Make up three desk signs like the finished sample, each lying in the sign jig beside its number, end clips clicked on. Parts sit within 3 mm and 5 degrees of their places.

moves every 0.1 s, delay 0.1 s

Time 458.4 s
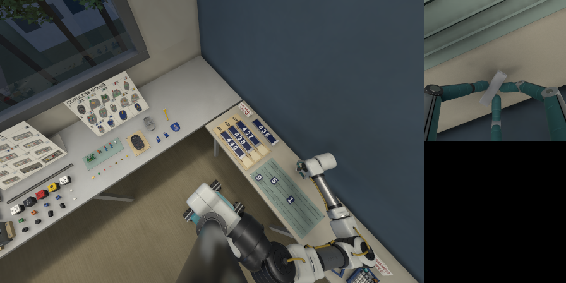C569 R640775309510599507524491597017t500482699i511508698m490508698e631689213

R432498549495466501500
R432499549495466501500t500503500i500499500m500499500
R432501548496467501500t500502500i502500501m498499501
R432502549497468501500i503500501m497500501e478503559
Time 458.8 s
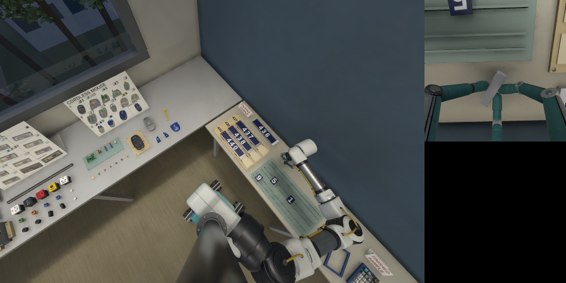C569 R619775324507600505487496599014t500482699i508508697m493508697e628691231

R431504548497470501500m497499501e474502559
R432505548498473501500t500501500i503500501e470502560
R437507544498478500500m498499500
R448508536499484500500
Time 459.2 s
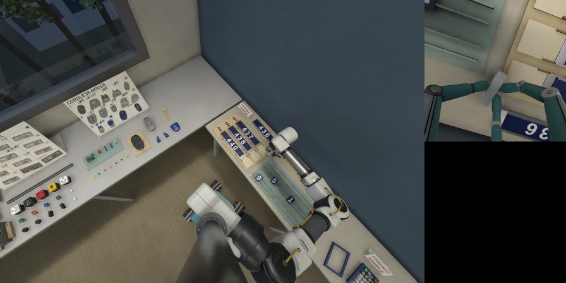C569 R597777340505600503454500589017t500482700i511509699m490508699e620692251

R463507525500490500500i501499500
R479504514
hold
Rt500502499i501499500m498499500
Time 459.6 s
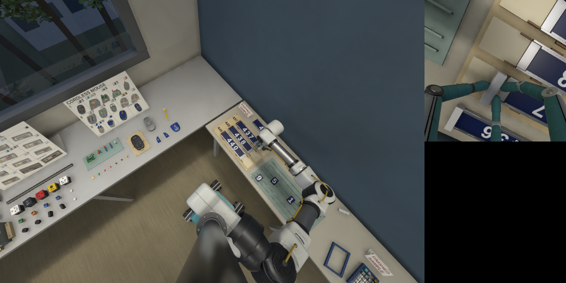C569 R584779349504600502441501581018t500482700i512509699m489508699e612694262

hold
R499499500500499500500m499499500
Rt500501500
Rt500503499i499498499m502498499
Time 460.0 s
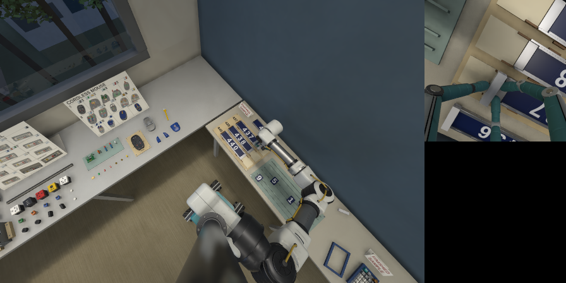C569 R583779349504600503441500581019t500482699i512508699m488508699e612694262

Ri498498499m503498499
R498499500
R494501503502500498500t500504499i497498499m503497499
R489502507503499496500t500505499i496497499m504496499
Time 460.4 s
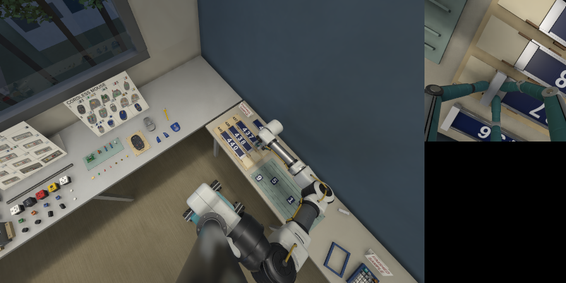C569 R583779349504600502441500580018t500482699i512508699m489508698e612694262

R487503509504499495500
R488503509503499496500i498497499m502497499
R492503506502500497500t500503499i501498500m500498500
R496503503i502499500m499499500
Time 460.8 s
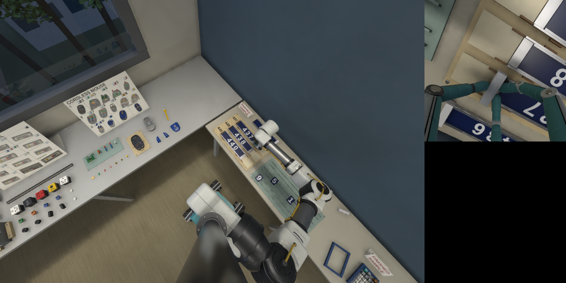C569 R580781352508599506440500580015t500482699i510508698m491508698e610695264

R499502502t500502499i503499500m498499500
R501501502
R501500502t500502500
R501500502t500504499i497497499m502496499
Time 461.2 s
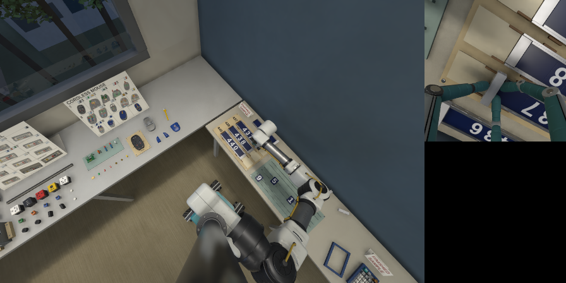C569 R580781353509599507440500580018t500482699i512508698m489508698e609696265

R501501502498500502500t500508498i493495498m506494498
R501502502497500504500t500507498i494496498m505495498
R500502502496500505500t500506498i498497499m503497499
R498502502497500504500t500504499i500498500m501498500
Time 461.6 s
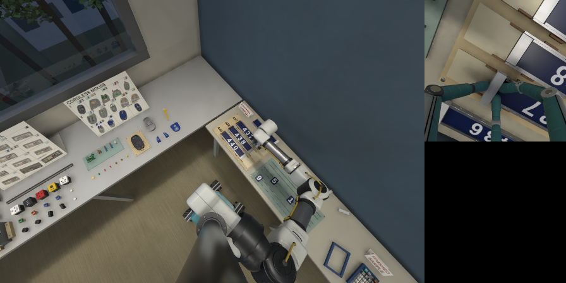C569 R581782354508600505440500580014t500482699i509507698m491507698e608696266

Ri501498500m499498500
R497500501t500502500i501499500m499498500
Rt500501500i500499500m500499500
Rt500500499i501500500m501500500
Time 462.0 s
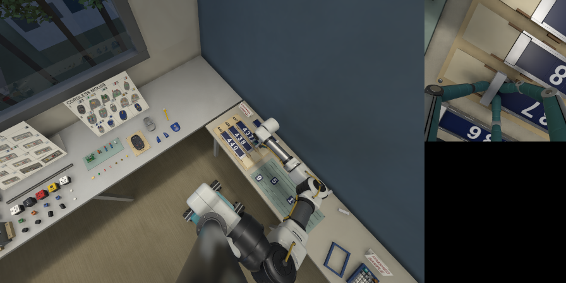C569 R580783354504600502440500580016t500482699i510508698m490508699e608696267

R498500500t500499500m500501500
Rt500499500i502501500m498501500
Rt500498500i503502500m497501500
Rt500497500i504502501m497502500
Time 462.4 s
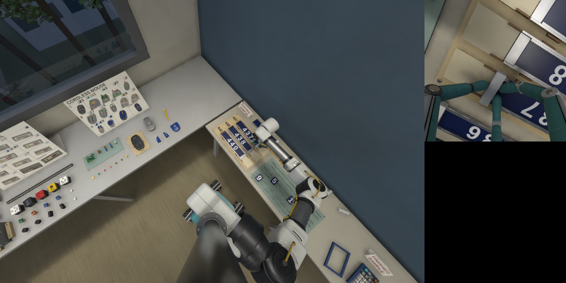C569 R580783354504600502440500580018t500480700i510508698m490509699e607696267

Rt500498500i504502501
R499499500t500501500i504502501m499501500
R499496500499500501500i504502501
R499492500498501502500i504502501
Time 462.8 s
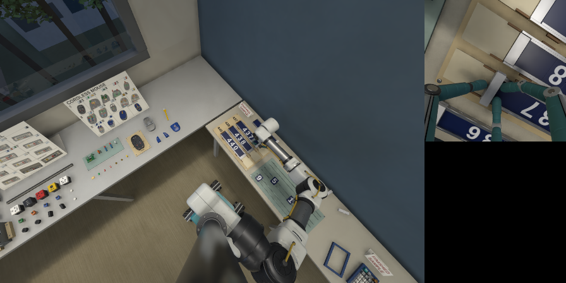C569 R580783354504600502440500580023t500479699i512509698m487510699e607696267

R501488498498501503500
R503486496498501503500i502500500m497501500
R505490492t500499500i502500501m496501501
R506496490i502500501m496500501
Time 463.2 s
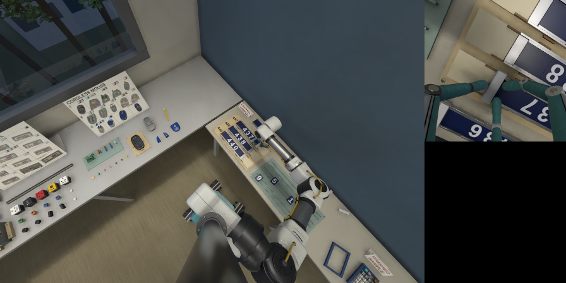C569 R581780353501600500441500580026t500479699i516511699m485511699e608694267

R505504491
R503509495i501500500m498500500
R500511498e499502500
R499513499
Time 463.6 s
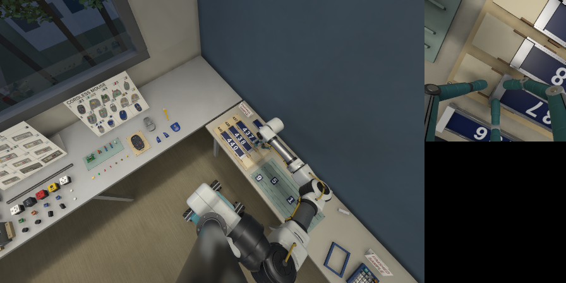C569 R582780351500600500441500580029t500479699i518511699m483510699e610694265

R499516499
R500517499m498501502
R500517498i501501502
Ri500502503m497503503
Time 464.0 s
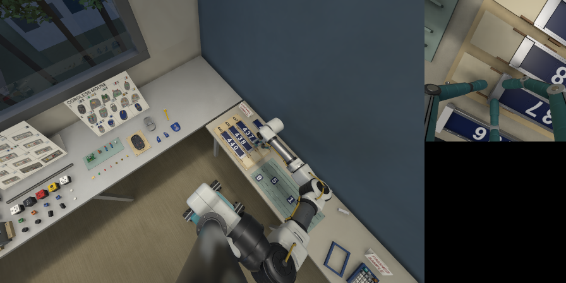C569 R583781353500600501441499580028t500479699i519509697m483508697e611694266

Ri500503504m497504504
Ri500504504m496505504
hold
Ri500505504m495506504
R500511496t500499500i502506504m493508504
R500502496i502507505
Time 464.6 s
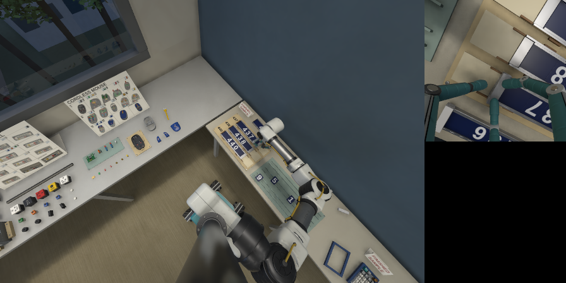C569 R583781353500600501441499580028t500478699i518509698m483509698e611694267

R497497501t500499500i503507505m493508504
R491497509m493507504
R488501513i505505503m493505503
R490505510m495503501
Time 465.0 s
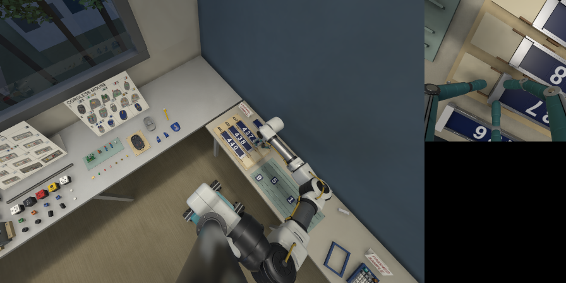C569 R581779353500600500441500581034t500477699i519512702m478514702e609694266

R495508504i503502499m500500499
R498508500i499497497m504496497
R499507499i498496497m504495498
Ri498496498m503496498
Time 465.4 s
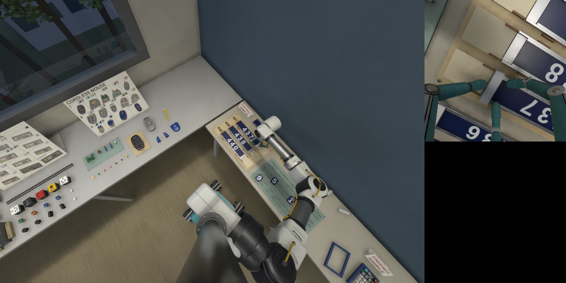C569 R580782354500600500441500580037t500477699i521514700m478514700e607694268

Ri498496499m503497499
R500504498
Rt500505500i497498500m503498500
Ri497498501m503498501
Rt500504500
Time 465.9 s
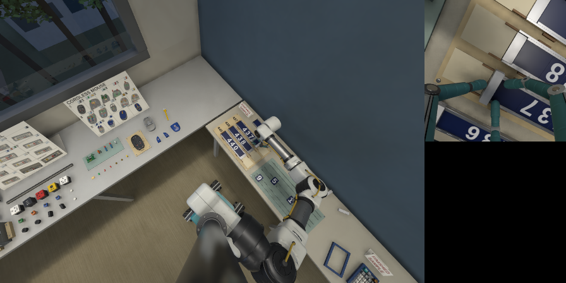C569 R580782355500600500441500580031t500479699i519511699m481512699e607695268

Rt500499500i497498501
Rm503497501
Ri498499500
hold
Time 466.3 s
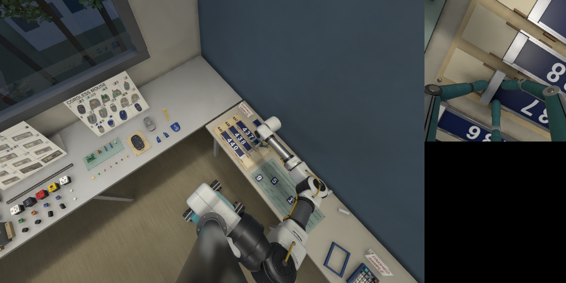C569 R581782355501600501441500580027t500479700i515509700m482512699e608695268

Rt500505499i495497498m503496499
Rt500511497i487493495m512492496
Rt500518494i479488491m520487492
R499500499t500517494i481486492m517489493
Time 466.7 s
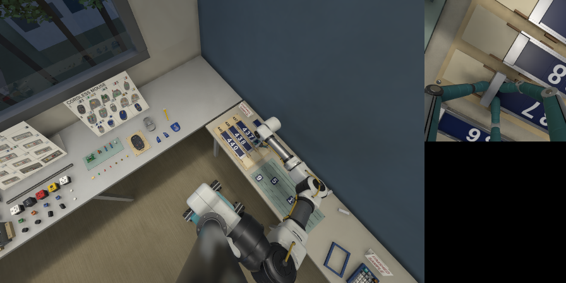C569 R580783354500600500441500580012t500483699i506507697m491508697e607695267

Rt500515496i489487495m508491497
Rt500511497i496488497m501493499
R499497500t500508498i501490499m497495501
R499496500t500506498i503492500m494497501
Rt500505499i504494500m493498501
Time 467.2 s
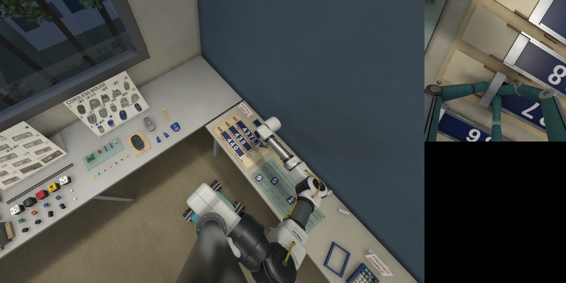C569 R580783354500600500441500580012t500483699i506507698m491507697e607695267

Rt500504499i504496500
Rt500503499i504497500m495499501
Rm497500501
Rt500506499i502495500m499498500
Rt500509497i497492498m505495498
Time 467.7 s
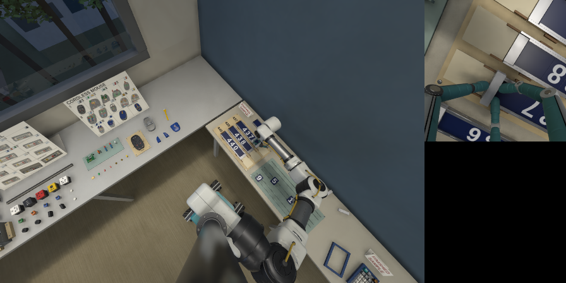C569 R580782354500600500441500581016t500483699i508507698m487508698e607695267

Rt500510497i496491498m506494498
R498500500t500506499i498494499m504497499
Rt500502500i500498500m500499500
Rt500499500i501501500m498501500
Rt500499500i502501500m497501500
Rt500498500i503501500m497501500
Rt500498500i503501500m497501500
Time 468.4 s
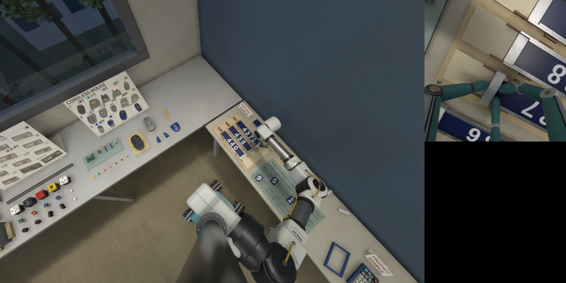C569 R580783354500600500441500581019t500481700i509508699m486509698e607695267

Ri503501500m498501500
Ri503501500
R499498499
R499492499
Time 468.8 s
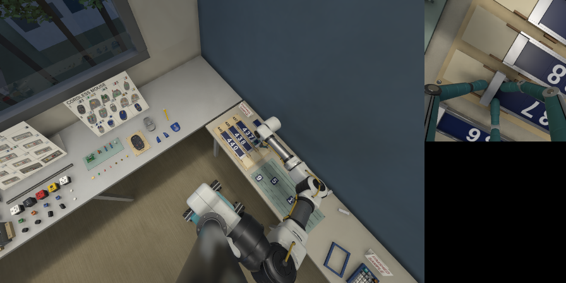C569 R580783354500600500441500581025t500479700i513509699m483509698e607695267

R501485498500501500500t500499500i503501500m498501501
R511482490500503500500t500496500i507503501m496503501
R524483479500506500500i507503501
R540487465500510500500e533492463
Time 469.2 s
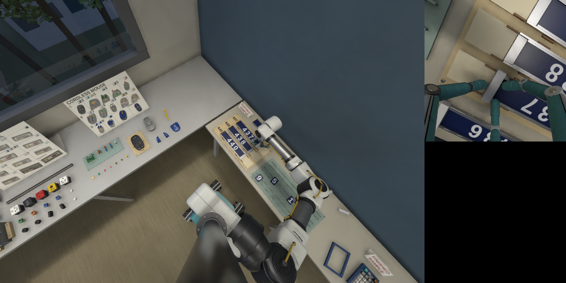C569 R581779353500600500441500581030t500477700i517511699m481511699e609694266

R552488455500514500500m498501500
R559491449500517500500i501500500
R561492447500520499500i501500500
R561494447500522499500
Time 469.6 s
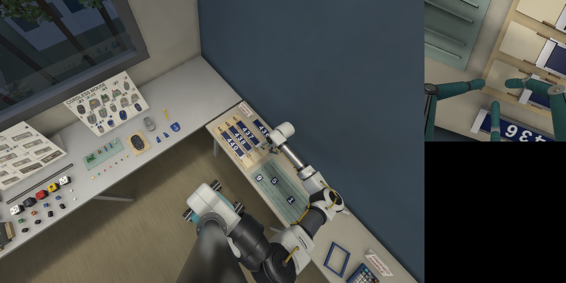C569 R596775341500600500453500588037t500475700i521513700m478513699e620691252

R561495447501524499500
R561496447501525499500e521492441
R561497447501526499500e518491442
R561498447500527499500e514491444
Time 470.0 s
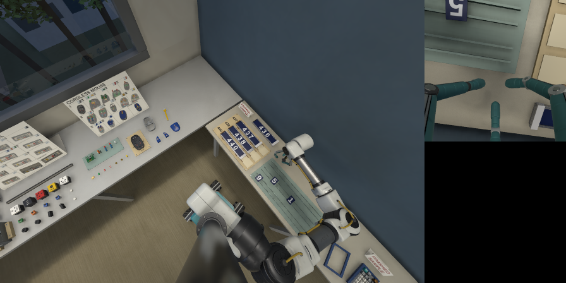C569 R616774324501600501477499597038t500475700i522513700m478513699e628690233

R561500447500527500500e511491446
R561501447501527500500e508491448
R561502447501527500500e506490450
R561502446501527499500e503491453
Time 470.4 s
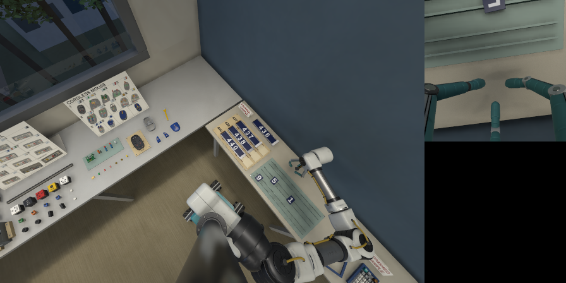C569 R638775305502600502510498599038t500475700i522513700m478513699e633687211

R561504446501526499500e502490457
R561505447501524499500
R561506447501522499500
R561507447501520499500
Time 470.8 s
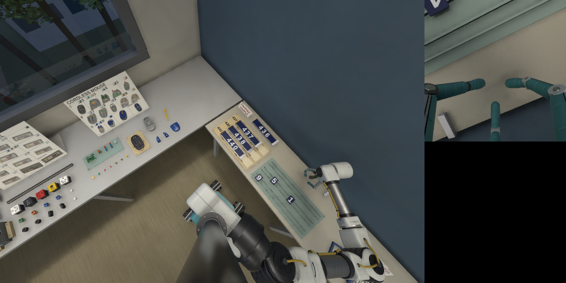C569 R656776291503600502535497594038t500475700i522513700m478513699e633684201

R559509448501518500500
R551510456501514499500
R540510465501510499500
R523507479
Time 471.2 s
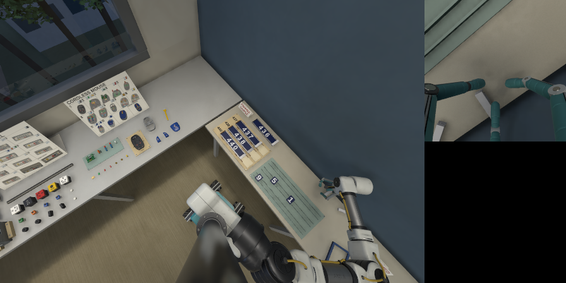C569 R677780273503600503555496583038t500475700i522513700m478513699e632683192

R511503489
hold
hold
hold
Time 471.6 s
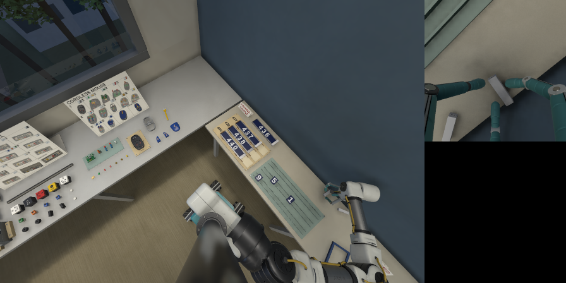C569 R681781269504600503558495582038t500475700i522513700m478513699e632683191

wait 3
R498498500
hold
R498497500
hold
hold
R499505501501497498500
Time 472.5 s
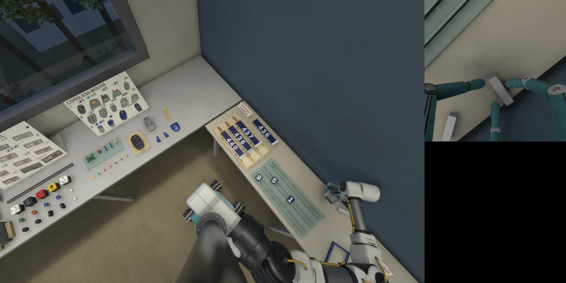C569 R681781269504600503558495582038t500475700i522513700m478513699e632683191

R500511501503495496500
R500514501503495496500
R500512500502497497500
hold
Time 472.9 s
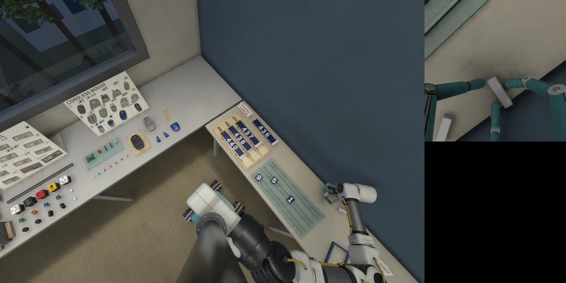C569 R682784270507600506554491584038t500475700i522513700m478513699e631684190

hold
hold
Rt500503500i497498500m502499500
Rt500505500i496497500m504498500
Rt500505500i496497500m504498500
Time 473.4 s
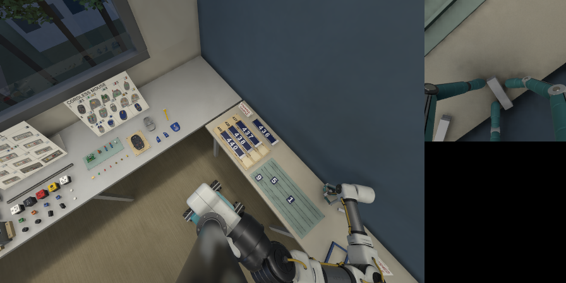C569 R682785270508599506553491584037t500475699i521512700m478513699e631684190

Rt500505500i495497500m504498500
Rt500504500m504497500
Rt500502499i496498499m503498499
Rt500509497i487493495m512493496
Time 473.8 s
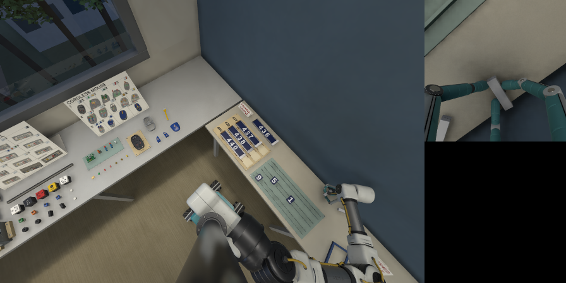C569 R682786270508599506553491584024t500482699i516509700m484509699e631684190

Rt500516494i479488491m520489492
Rt500517494i476486489m521490491
R498497500t500510497i480486491m513499496
R498493499t500503500i486485494m505510501
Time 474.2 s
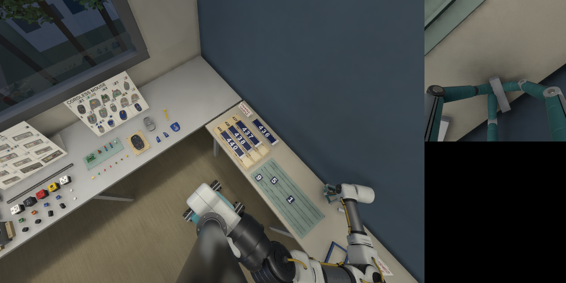C569 R682786270508599506553491584010t500491696i513511699m493498695e631684190

R498486499t500500501i492485495m501513502
R498480499t500498501i494488496m499512502
R498482500t500496501i494492497m497510502e502491497
Ri492499498m497501501
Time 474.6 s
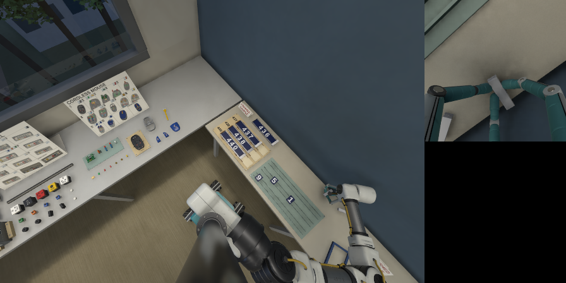C569 R682783270508599506553490584015t500488698i518507700m491505697e631683189

Ri491499498m500499500
Rt500504499i487496496m506496498
Rt500507497i485492494m511496496
Rt500507498i486492495m511498497
